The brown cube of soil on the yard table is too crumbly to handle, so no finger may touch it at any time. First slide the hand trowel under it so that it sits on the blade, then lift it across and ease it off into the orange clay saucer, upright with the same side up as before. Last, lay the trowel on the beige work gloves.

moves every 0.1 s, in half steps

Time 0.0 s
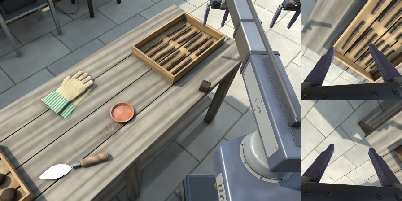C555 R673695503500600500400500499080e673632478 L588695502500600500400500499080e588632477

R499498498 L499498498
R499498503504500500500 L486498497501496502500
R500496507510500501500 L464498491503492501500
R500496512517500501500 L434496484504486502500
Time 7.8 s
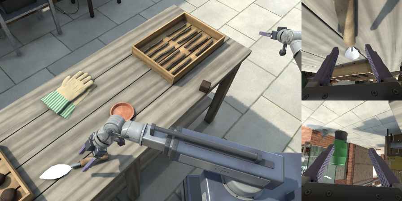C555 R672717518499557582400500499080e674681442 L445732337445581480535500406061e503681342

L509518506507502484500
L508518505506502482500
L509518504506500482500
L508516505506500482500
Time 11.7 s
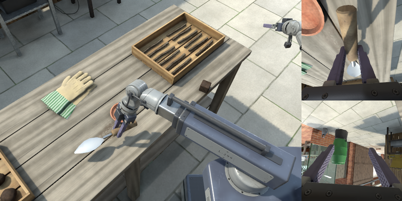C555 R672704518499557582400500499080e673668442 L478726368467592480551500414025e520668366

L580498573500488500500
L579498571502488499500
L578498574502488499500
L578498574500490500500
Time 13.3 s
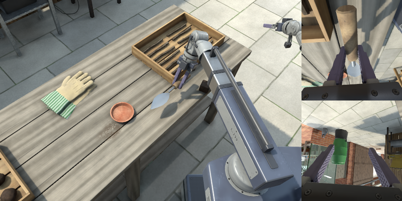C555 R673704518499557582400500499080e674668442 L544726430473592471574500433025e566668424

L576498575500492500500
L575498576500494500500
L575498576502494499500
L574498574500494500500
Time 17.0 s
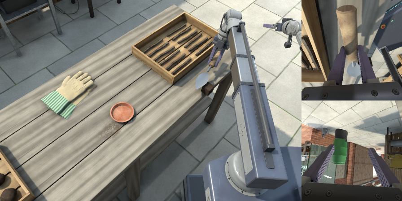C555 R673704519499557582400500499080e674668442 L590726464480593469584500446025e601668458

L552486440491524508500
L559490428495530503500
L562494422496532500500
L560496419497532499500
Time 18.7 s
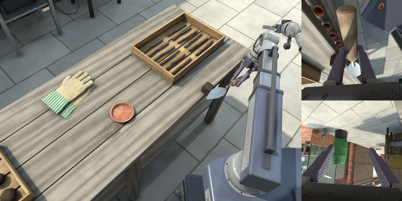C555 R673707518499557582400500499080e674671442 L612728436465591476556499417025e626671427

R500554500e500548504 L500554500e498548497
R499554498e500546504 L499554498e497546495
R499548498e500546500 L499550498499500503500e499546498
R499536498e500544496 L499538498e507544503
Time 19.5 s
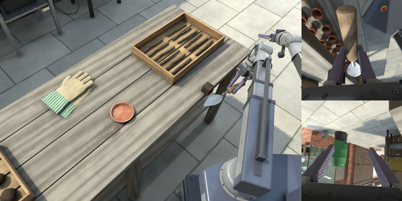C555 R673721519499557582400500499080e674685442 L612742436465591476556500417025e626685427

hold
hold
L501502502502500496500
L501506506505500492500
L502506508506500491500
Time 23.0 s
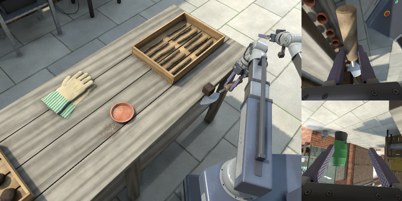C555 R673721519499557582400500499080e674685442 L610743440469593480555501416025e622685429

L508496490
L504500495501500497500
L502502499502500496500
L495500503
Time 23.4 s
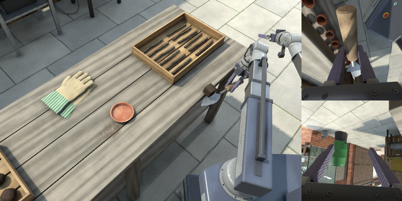C555 R673721519499557582400500499080e674685442 L611744440471594481555500416025e622685427

L491498508
L488498512
L487498510
L491496505499500503500
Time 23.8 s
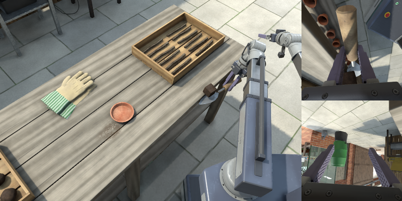C555 R673721519499557582400500499080e674685442 L608744442471594481555500416025e620685429

L497494502498500504500
L500494500498500504500
L502494499498500504500
L502496496
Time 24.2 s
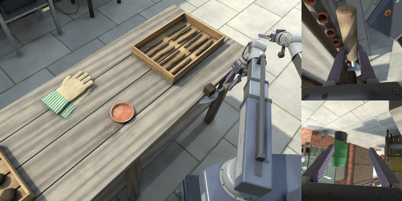C555 R673721519499557582400500499080e674685442 L608743442469593480555501416025e621685430

L504496495
L506496491
L508496490
L508496490
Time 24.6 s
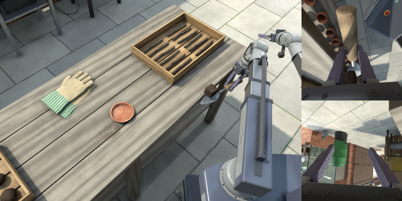C555 R673721519499557582400500499080e674685442 L610743441468593480555501416025e623685429

L508498490
L506500494501500497500
L502502499502500496500
L495500503502500496500
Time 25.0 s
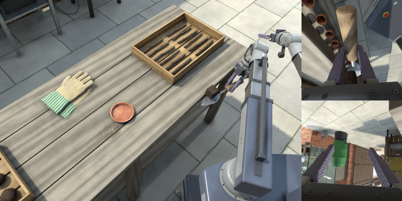C555 R673721519499557582400500499080e674685442 L611744440470594481555500416025e623685428

L491500508
L487498510
L487496510
L493494507499500503500
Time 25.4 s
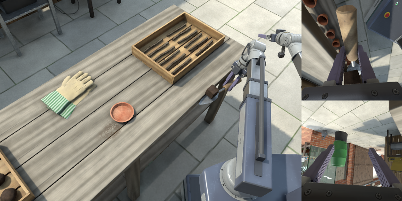C555 R673721519499557582400500499080e674685442 L608744442471594481555500416025e620685429

L497494502498500504500
L500494500498500504500
L501494497498500504500
L502496496
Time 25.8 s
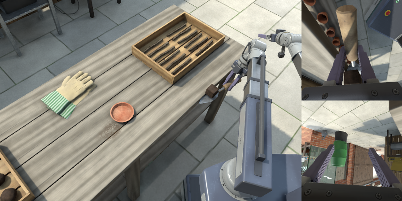C555 R673721519499557582400500499080e674685442 L608743442469593480555500416025e621685430

L504496495
L507496493
L508496490
L508496490
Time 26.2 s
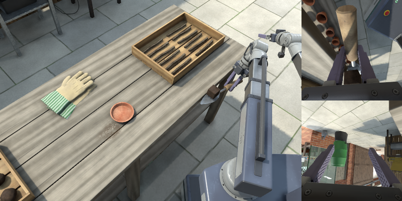C555 R673721519499557582400500499080e674685442 L610743441468593480555500416025e623685429

L508498490
L506500494501500497500
L501502497504500495500
L495500503
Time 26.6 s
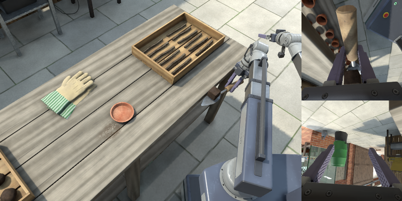C555 R673721519499557582400500499080e674685442 L611744440471594481555501416025e622685427

L491498508
L488496512
L487498510
L491496505
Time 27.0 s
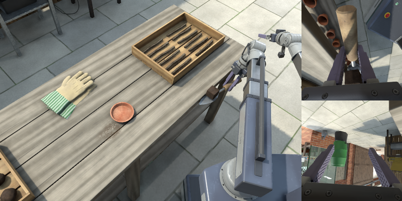C555 R673721519499557582400500499080e674685442 L608744442471594481555501417025e620685429

L497496502
L502496499
L504496495
hold
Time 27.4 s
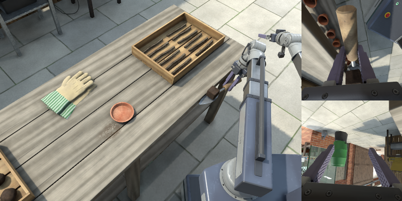C555 R673721519499557582400500499080e674685442 L609744442471594482555501416025e620685429

hold
hold
R499494498 L502494499
R499484498e500486500 L502484499e500486500
R500468500e500472500 L499468498e500472500
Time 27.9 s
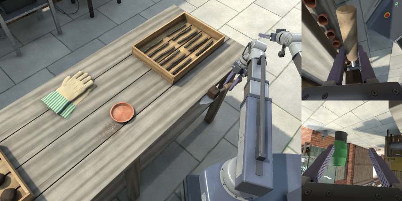C555 R673719519499557582400500499080e673684442 L609742442471594482555501417025e621684429

R500454500e500460500 L499454498e501460502
R502442499e501454497 L499442498e505454504
R501438497e500454493 L500436500e509454506
R499440498e500454496 L500438500e506454506
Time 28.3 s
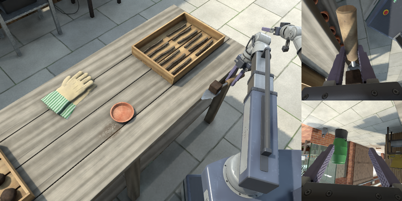C555 R673708518499556583400500499080e674674442 L609732442469593481555501416025e621674429

R499444498e499454498 L500440500e502454503
R500446500e500456500 L499442498e500456500
R500448500e500454500 L499442498e500454500
R500446500e500454500 L499440498e501454502
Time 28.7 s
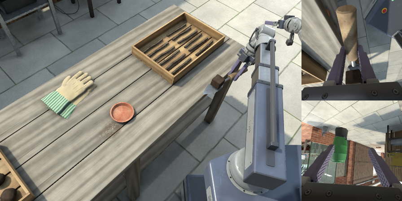C555 R673698519499556583400500499080e674664442 L609722442470593481555501416025e621664429

R499446498e499454498 L499442498e501454502
R499454498e501454502 L499448498e497454499
R499466498e500462504 L500460500e495462496
hold
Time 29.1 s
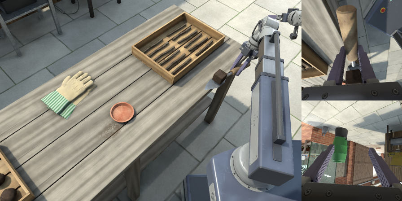C555 R673690519499557582400500499080e674655442 L609713442471594482555501417025e621655429

hold
hold
L491498501
L477496505497498499500
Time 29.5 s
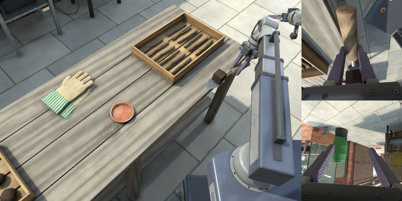C555 R673691519499557582400500499080e674654442 L608713442471594481555501417025e620654429

L453496512497494499500
L433496517498490501500
L415496519499488503500
L404496519499486503500
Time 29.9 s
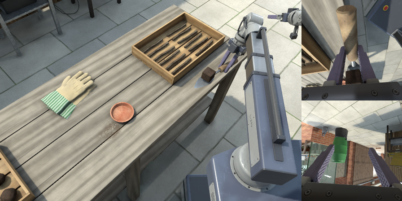C555 R673691519499557582400500499080e673654442 L593713446473594478561499421025e609654434

L400496517499486503500
L399496515499486503500
L399496511499486503500
L398496506499488503500
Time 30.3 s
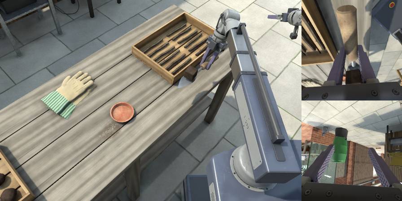C555 R673691519499557582400500499080e674654442 L571713449475594475569500428025e590654438

L400496501499488503500
L401496495498486501500
L401496492498486501500
L402496490499488503500
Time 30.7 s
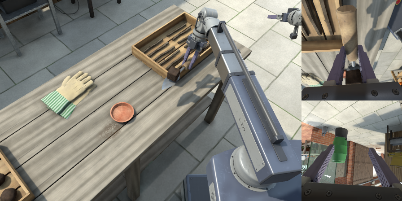C555 R673691519499557582400500499080e674654442 L550713448477593473576499435025e571654440

L403496487499488503500
L402494482499486503500
L402494478498488501500
L405496476498488501500
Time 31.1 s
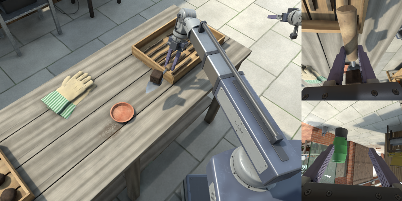C555 R672691519499557582400500499080e674654442 L529713444479593470581499442025e553654439

L408496472499488503500
L407494468499488503500
L410494464498488501500
L412494463498488501500
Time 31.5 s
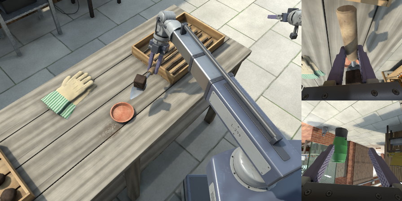C555 R672691519499557582400500499080e674654442 L510713437482593468586499450025e535654435

L421494464498488501500
L434494468498490501500
L455494476498494501500
L472496484499496503500
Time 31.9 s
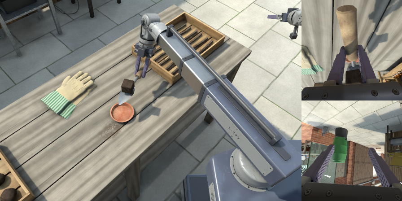C555 R672691519499557582400500499080e674654442 L497713432484593467589499455025e521654431

L488496491
hold
R502498499
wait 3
L502496499
hold
hold
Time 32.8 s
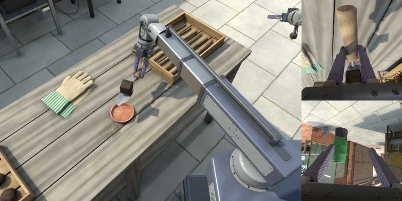C555 R672691519499557582400500499080e674654442 L496713431483593467590500456025e520654430

L502500496505500497500
L501506495510500494500
L500510493517500490500
L499512491523500488500
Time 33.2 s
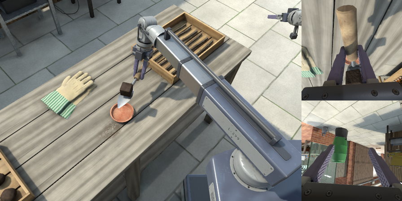C555 R673691519499557582400500499080e674654442 L496715430488596473590499455025e518654426

L497512488528500488500
L497508488528500488500
L494504487527500486500
L493500485525500487500
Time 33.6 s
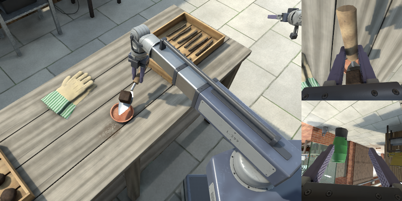C555 R673691519499557582400500499080e674654442 L496717428498600494589499455025e513654412

L493496485522500489500
L495494484518500491500
L495494489515500493500
L498494492510500496500
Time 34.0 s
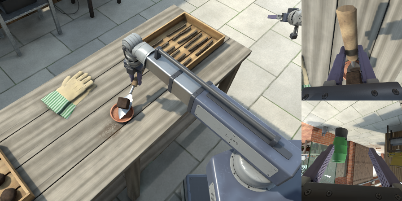C555 R672691519499557582400500499080e674654442 L494717425505599509589499455025e509654402

hold
L501496497500500500500
hold
hold
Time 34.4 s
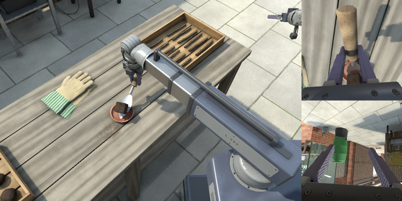C555 R672691519499557582400500499080e674654442 L494717425506599511589500455025e508654400

hold
hold
hold
hold
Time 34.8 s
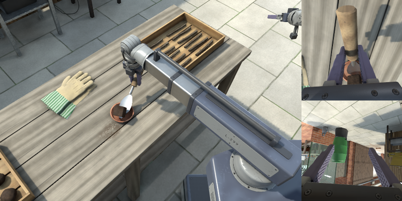C555 R672691519499557582400500499080e674654442 L494717425506599511589500455025e508654400

hold
L502496499500500500500
hold
hold
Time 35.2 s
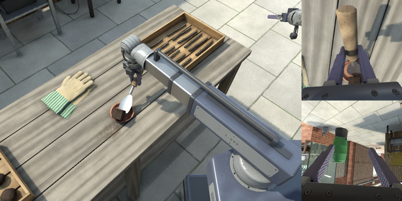C555 R672691519499557582400500499080e674654442 L494717425506599511589500455025e508654400

hold
L501496502500498500500
L502496503
L504496507498500501500
L506496510498500501500
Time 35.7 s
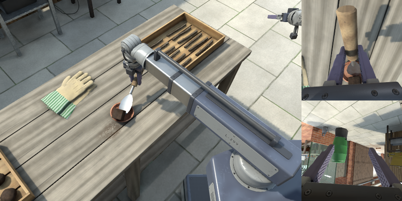C555 R672691519499557582400500499080e674654442 L494717426506599511590500456025e509654401

L506496510
L506496510497500502500
L506496510
L506496510497500502500
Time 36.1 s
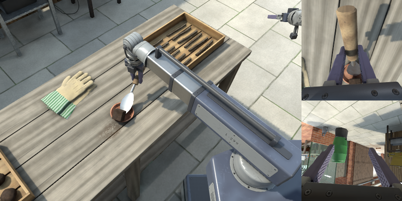C555 R672691519499557582400500499080e674654442 L495717428505599509590500456025e510654404

L506496510
L507496512
L506496513
L505496511
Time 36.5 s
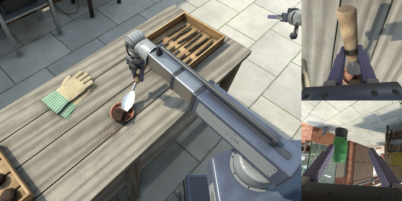C555 R672691519499557582400500499080e674654442 L497717431504600508590500456025e511654407

L506496510
L509496511498498501500
L508496514497498502500
L509498515497500502500
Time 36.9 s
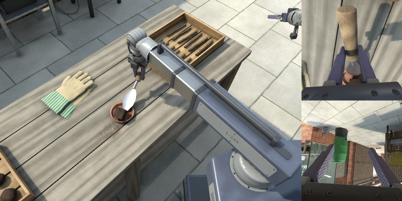C555 R673691519499557582400500499080e674654442 L498717433504600508590500457025e512654409

L509498515495500503500
L509498515495500503500
L509498518495500503500
L510498520492500502500
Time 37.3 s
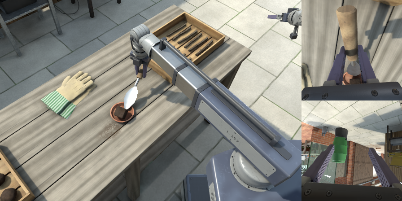C555 R673691519499557582400500499080e674654442 L500717437502600504590500456025e514654415

L513496520492500502500
L515496524491500505500
L513496525488500507500
L515494528482500509500
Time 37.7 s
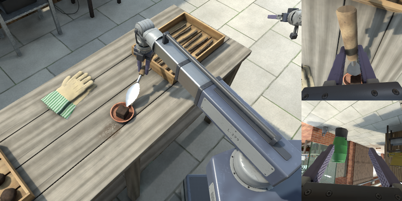C555 R673691519499557582400500499080e674654442 L502717442498600497590500457025e518654423

L514492527476500510500
L510488524472500512500
L487486517475500513500
L461486512480500510500
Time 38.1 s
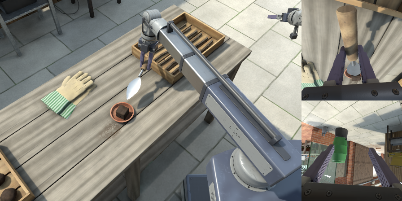C555 R673691519499557582400500499080e674654442 L503716447490597479590500457025e522654438

L430488505487500506500
L407492501493500504500
L397494497495498503500
L395494494
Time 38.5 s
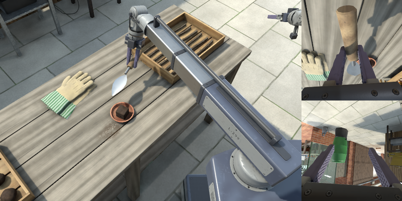C555 R673691519499557582400500499080e674654442 L485714448487595472590499457025e507654444

L396492491497500502500
L397492488495500503500
L397492485
L397492481498498504500
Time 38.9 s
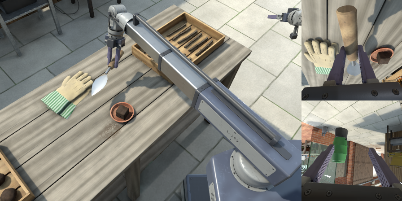C555 R672691519499557582400500499080e674654442 L463714446486594469591499458025e488654445

L398492478497498502500
L399492477495500503500
L400492474495500503500
L400492470497498502500
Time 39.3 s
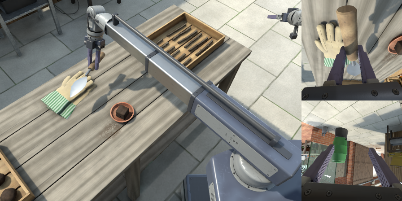C555 R672691519499557582400500499080e674654442 L441713441485593466591500458025e468654444

L400492467497498502500
L405492467497500502500
L424492472497500502500
L444492478
